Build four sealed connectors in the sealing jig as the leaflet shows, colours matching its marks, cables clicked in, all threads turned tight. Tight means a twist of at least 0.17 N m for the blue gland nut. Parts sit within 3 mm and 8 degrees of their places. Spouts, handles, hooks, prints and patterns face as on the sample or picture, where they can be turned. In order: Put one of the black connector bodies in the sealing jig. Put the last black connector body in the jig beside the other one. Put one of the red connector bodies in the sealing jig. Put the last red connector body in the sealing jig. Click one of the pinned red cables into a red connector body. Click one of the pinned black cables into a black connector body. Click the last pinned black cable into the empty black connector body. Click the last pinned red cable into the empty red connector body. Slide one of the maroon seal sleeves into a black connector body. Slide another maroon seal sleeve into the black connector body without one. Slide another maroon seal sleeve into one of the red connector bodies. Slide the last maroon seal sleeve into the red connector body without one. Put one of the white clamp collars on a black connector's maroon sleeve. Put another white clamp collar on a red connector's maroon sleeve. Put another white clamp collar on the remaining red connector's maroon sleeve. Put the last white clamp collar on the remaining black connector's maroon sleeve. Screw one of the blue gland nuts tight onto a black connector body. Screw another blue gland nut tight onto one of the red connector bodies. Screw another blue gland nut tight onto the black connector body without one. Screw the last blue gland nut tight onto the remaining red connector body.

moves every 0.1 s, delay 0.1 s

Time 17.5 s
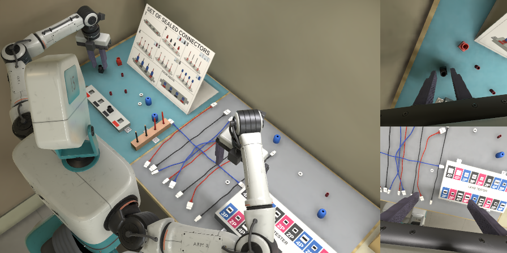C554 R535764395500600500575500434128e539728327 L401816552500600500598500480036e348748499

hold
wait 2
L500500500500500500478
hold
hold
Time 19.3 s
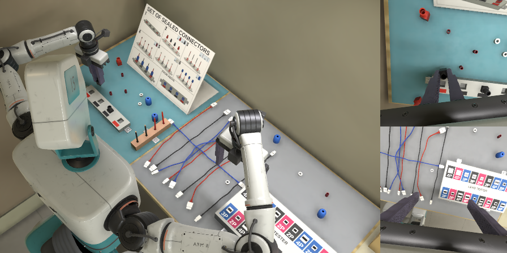C554 R535764395500600500575500434128e539728327 L405807522500600502582501442018e336747492

L505497456498516501500
L504499467499515501500
L502500482499509500500
L500500494
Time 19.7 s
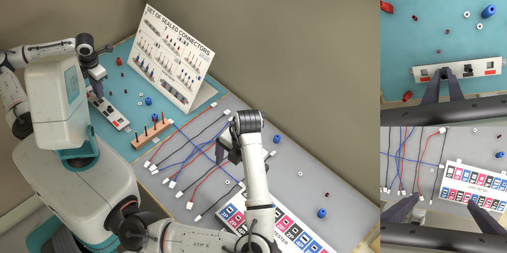C554 R535764395500600500575500434128e539728327 L407806508500600501569501427018e334748491

hold
hold
L501508500
L501516500
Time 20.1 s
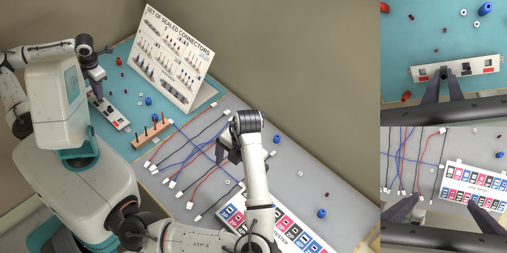C554 R535764395500600500575500434128e539728327 L407808507500600500569500427018e334748491

L500514500
L500509500
L500509500
L500510500e499498499
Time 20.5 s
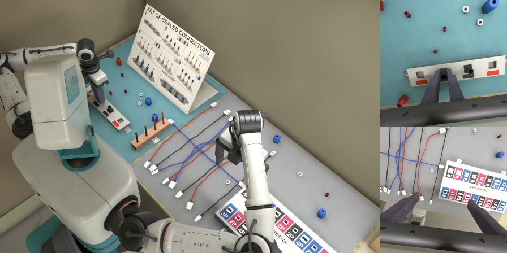C554 R535764395500600500575500434128e539728327 L407813508500600500569500427018e334749491

L500507500
hold
hold
hold
L500500500
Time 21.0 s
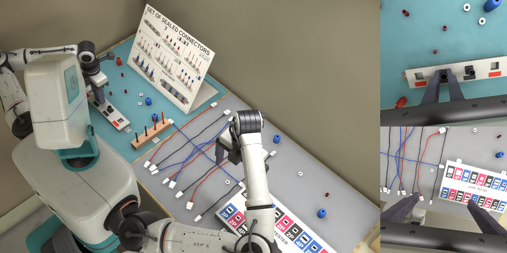C554 R535764395500600500575500434128e539728327 L407814508500600500569500427018e334748491

hold
hold
hold
L500500500500500500518
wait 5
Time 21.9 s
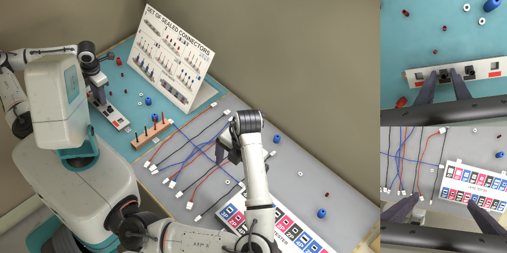C554 R535764395500600500575500434128e539728327 L407814507500600500569500427036e334748491

hold
L500490500500497500500
L498478500500493500500
L487477504500490500500
L472484510500489500500
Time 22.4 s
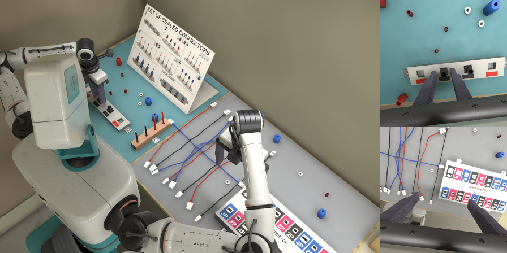C554 R535764395500600500575500434128e539728327 L405807508500600501575501434036e332748490

L459492515499488500500
L451498517499488500500
L449501517500488500500
L449502517501488501500
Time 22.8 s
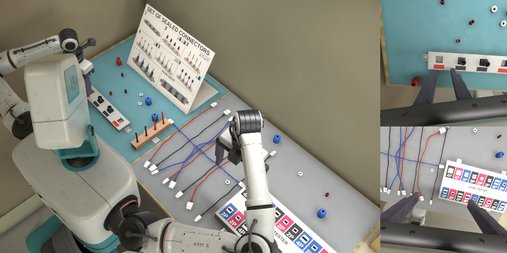C554 R535764395499600500575500434128e539728327 L388805514501600500585499447036e320752479

L456503515500489501500
L466503512500491500500
L480502507500494501500
L493500502
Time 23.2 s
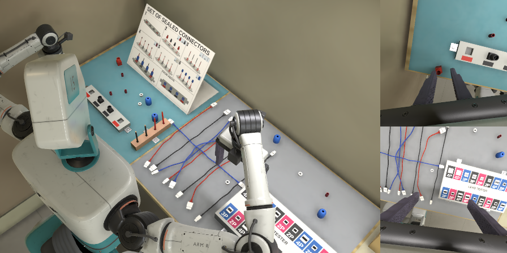C554 R535764395500600500575500434128e539728327 L370806520501600500592499460036e314755471

hold
hold
L500510501501502500500e500505498
L500520501501503500500
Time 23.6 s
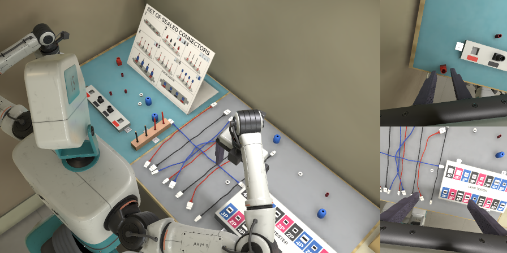C554 R535764395500600500575500434128e539728327 L369807520500600500592500461036e314755471

L500522500
L500520499500501500500
L500512500
hold
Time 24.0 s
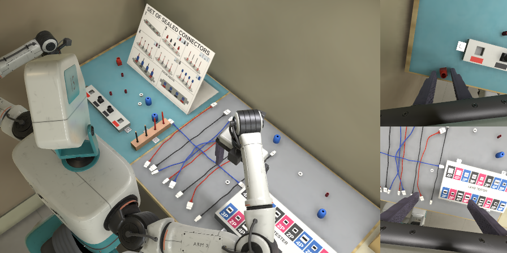C554 R535764395500600500575500434128e539728327 L369816520500600500591500458036e313756470

hold
hold
L500500500500500500478
hold
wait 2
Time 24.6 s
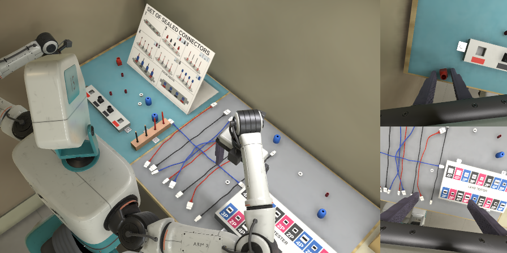C554 R535764395500600500575500434128e539728327 L369816520500600500591500458030e313756470

hold
hold
L503495500500503500495
L508487500500507500500
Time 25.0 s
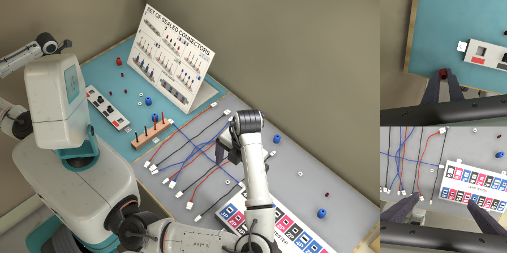C554 R535764395500600500575500434128e539728327 L369816520500600500591500458018e314756470

L518482500500511500500
L531484499500513500500
L540488499499514500500
L543491499500514500500
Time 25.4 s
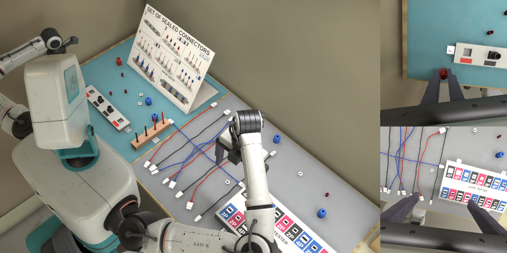C554 R535764395500600500575500434128e539728327 L380809520500600500582500443018e320752479

L539493499500513500500
L531496499500512500500
L519498499500508499500
L508499500500504499500
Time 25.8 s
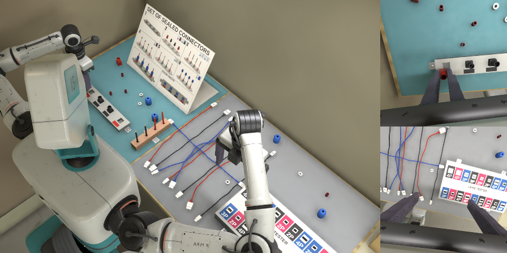C554 R535764395500600500575500434128e539728327 L396806520499600500569501428018e329749487

hold
hold
hold
L499509500
